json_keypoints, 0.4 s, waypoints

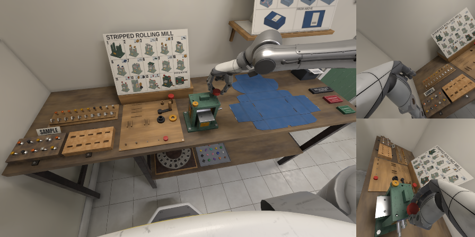R 573 -257 200, 0 -1 -100, 62 78 -1, 25, tips 15 29 134, 26 71 136, 6 70 135, -11 45 61. L 435 517 445, 0 0 -100, -100 0 0, 104, tips 9 10 133, 25 -112 135, 6 -113 135, -11 -113 131. Base. Head -9 51. Camera 128 -11 601, 61 -10 -78, -16 -99 0
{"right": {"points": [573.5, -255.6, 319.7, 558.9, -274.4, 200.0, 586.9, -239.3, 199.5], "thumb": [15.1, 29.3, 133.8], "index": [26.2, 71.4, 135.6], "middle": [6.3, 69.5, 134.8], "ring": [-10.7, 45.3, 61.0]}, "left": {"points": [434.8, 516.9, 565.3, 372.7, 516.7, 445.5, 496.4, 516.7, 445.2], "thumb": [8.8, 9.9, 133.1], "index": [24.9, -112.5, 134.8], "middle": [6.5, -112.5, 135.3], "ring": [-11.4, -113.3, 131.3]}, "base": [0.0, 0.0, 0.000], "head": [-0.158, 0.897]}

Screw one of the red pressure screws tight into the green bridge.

{"right": {"points": [572.0, -255.2, 319.8, 556.6, -257.1, 199.9, 586.4, -253.5, 199.8], "thumb": [16.0, 50.8, 126.9], "index": [24.0, 58.4, 131.7], "middle": [5.9, 61.3, 131.1], "ring": [-10.7, 47.0, 60.2]}, "left": {"points": [435.2, 516.4, 565.5, 373.1, 516.1, 445.6, 496.8, 516.2, 445.3]}}
